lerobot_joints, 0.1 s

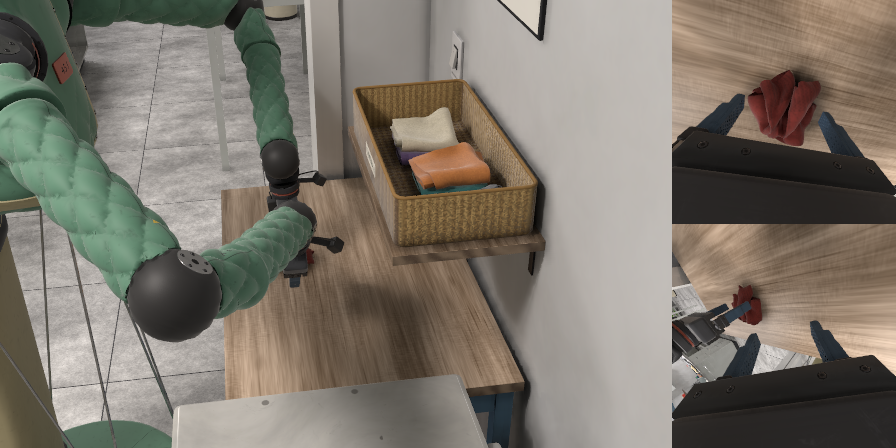R joints 65 56 -100 122 77 -40 62, 551 -117 910, -1 57 -82, 0 -82 -57, 71. L joints 72 40 -113 117 54 -67 89, 566 110 835, 8 1 -100, 1 -100 0, 104. Torso joints 856. Base. Camera 495 -1550 1871, 9 85 -52, 99 -12 -3
{"right_j1.pos": 64.5, "right_j2.pos": 56.1, "right_j3.pos": -100.3, "right_j4.pos": 121.8, "right_j5.pos": 76.5, "right_j6.pos": -39.5, "right_j7.pos": 61.6, "right_grip.pos": 64, "left_j1.pos": 72.1, "left_j2.pos": 39.5, "left_j3.pos": -113.3, "left_j4.pos": 117.1, "left_j5.pos": 54.5, "left_j6.pos": -67.3, "left_j7.pos": 89.5, "left_grip.pos": 95, "t1.pos": 856.3, "forward.pos": 0.0, "left.pos": 0.0, "turn_left.pos": 0.0}

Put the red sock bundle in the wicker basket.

{"right_j1.pos": 64.6, "right_j2.pos": 56.1, "right_j3.pos": -100.2, "right_j4.pos": 121.8, "right_j5.pos": 76.5, "right_j6.pos": -39.6, "right_j7.pos": 61.7, "right_grip.pos": 64, "left_j1.pos": 73.4, "left_j2.pos": 40.3, "left_j3.pos": -112.7, "left_j4.pos": 119.3, "left_j5.pos": 54.7, "left_j6.pos": -68.7, "left_j7.pos": 90.1, "left_grip.pos": 95, "t1.pos": 855.7, "forward.pos": 0.0, "left.pos": 0.0, "turn_left.pos": 0.0}
